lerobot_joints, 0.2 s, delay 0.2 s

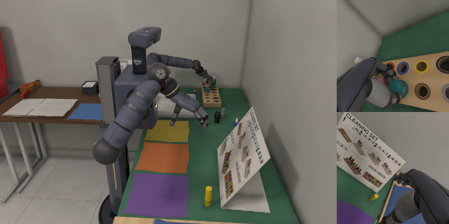R joints 111 100 -54 124 -76 106 -153, 299 -419 356, 0 0 -100, 100 0 0, 96, tips 15 -12 123, 21 106 124, 4 106 125, -13 107 122, -28 104 102. L joints 85 98 -96 87 73 -46 30, 436 673 67, 0 0 -100, -85 -53 0, 25, tips 15 -24 125, 24 -63 126, 7 -65 125, -10 -43 56, -22 -42 51. Torso joints 599. Base. Camera 299 -1293 842, -7 89 -45, 100 8 -1
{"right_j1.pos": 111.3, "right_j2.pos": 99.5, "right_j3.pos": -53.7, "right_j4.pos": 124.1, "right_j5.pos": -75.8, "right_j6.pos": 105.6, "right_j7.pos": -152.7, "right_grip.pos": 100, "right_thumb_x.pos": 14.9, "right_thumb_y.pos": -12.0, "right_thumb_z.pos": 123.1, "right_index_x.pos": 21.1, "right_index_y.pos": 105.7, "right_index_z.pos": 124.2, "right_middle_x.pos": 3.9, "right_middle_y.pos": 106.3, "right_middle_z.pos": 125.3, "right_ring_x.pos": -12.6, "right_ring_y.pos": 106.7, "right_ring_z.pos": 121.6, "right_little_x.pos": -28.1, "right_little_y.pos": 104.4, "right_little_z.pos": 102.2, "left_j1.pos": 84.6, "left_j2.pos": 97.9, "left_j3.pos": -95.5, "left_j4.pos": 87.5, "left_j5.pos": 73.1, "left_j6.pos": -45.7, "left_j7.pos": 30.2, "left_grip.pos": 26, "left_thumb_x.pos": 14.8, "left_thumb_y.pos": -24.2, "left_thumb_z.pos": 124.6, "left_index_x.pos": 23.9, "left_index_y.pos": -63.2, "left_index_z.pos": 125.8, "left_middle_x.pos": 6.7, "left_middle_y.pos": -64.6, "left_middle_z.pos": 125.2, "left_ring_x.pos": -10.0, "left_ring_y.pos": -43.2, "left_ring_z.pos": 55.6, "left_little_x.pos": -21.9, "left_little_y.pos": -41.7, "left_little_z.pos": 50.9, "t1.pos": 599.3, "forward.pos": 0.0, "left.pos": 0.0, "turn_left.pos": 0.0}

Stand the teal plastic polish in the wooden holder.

{"right_j1.pos": 111.3, "right_j2.pos": 99.5, "right_j3.pos": -53.7, "right_j4.pos": 124.1, "right_j5.pos": -75.8, "right_j6.pos": 105.6, "right_j7.pos": -152.7, "right_grip.pos": 100, "right_thumb_x.pos": 14.9, "right_thumb_y.pos": -12.0, "right_thumb_z.pos": 123.1, "right_index_x.pos": 21.1, "right_index_y.pos": 105.6, "right_index_z.pos": 124.3, "right_middle_x.pos": 3.9, "right_middle_y.pos": 106.3, "right_middle_z.pos": 125.3, "right_ring_x.pos": -12.6, "right_ring_y.pos": 106.7, "right_ring_z.pos": 121.6, "right_little_x.pos": -28.2, "right_little_y.pos": 104.3, "right_little_z.pos": 102.2, "left_j1.pos": 84.5, "left_j2.pos": 97.9, "left_j3.pos": -95.6, "left_j4.pos": 87.4, "left_j5.pos": 73.1, "left_j6.pos": -45.6, "left_j7.pos": 30.2, "left_grip.pos": 27, "left_thumb_x.pos": 14.8, "left_thumb_y.pos": -23.0, "left_thumb_z.pos": 124.7, "left_index_x.pos": 23.9, "left_index_y.pos": -64.4, "left_index_z.pos": 125.9, "left_middle_x.pos": 6.8, "left_middle_y.pos": -66.6, "left_middle_z.pos": 125.2, "left_ring_x.pos": -10.1, "left_ring_y.pos": -43.4, "left_ring_z.pos": 55.4, "left_little_x.pos": -21.5, "left_little_y.pos": -41.7, "left_little_z.pos": 50.9, "t1.pos": 599.3, "forward.pos": 0.0, "left.pos": 0.0, "turn_left.pos": 0.0}
